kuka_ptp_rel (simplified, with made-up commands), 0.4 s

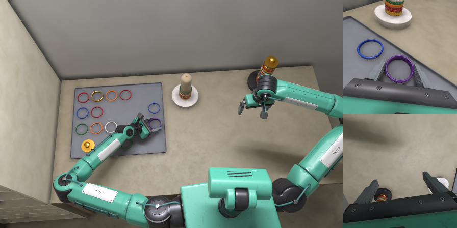R joints 121 52 -94 119 -64 98 -111, 451 -217 1071, 0 0 -100, 0 100 0, 110. L joints 70 66 -94 109 115 -24 130, 573 218 779, 35 -74 -58, -90 -43 0, 67. Torso joints 526. Base. Camera -56 220 2281, 41 -6 -91, -15 -99 0

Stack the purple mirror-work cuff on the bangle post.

R: PTP_REL {A1 0.02, A2 0.05, A3 0.01, A4 0.06, A5 0.01, A6 0.00, A7 0.02}
L: PTP_REL {A1 4.50, A2 0.92, A3 0.38, A4 2.26, A5 -2.41, A6 -2.82, A7 6.13}
L: GRIP(56.2)
